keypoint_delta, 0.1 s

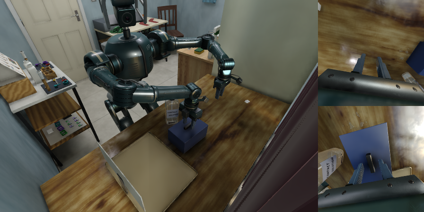R 126 627 586, -1 100 -1, 62 0 -78, 44. L 341 610 801, 0 100 2, -72 1 -69, 33. Base. Camera 744, -3 65 76, 100 5 0

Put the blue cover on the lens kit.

R491466503492500511509500489 L500500500 B500500500
